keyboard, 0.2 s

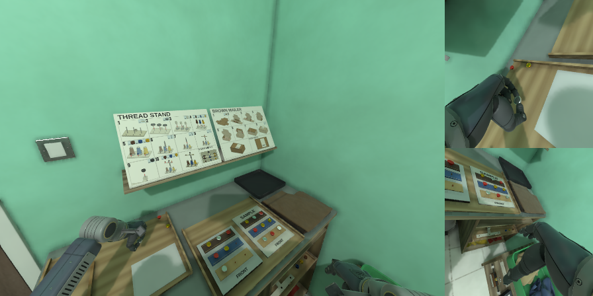R 329 528 255, 4 100 5, 21 -6 98, 96, tips 15 -12 123, 21 106 124, 4 106 125, -13 107 122, -28 104 102. L -341 576 444, 0 100 0, -4 0 -100, 5, tips 17 -32 106, 18 -62 107, 6 -44 63, -10 -41 57, -22 -41 51. Base. Camera 636, 0 34 94, 100 0 0

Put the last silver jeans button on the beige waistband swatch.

L> d48 s2 e1 x5
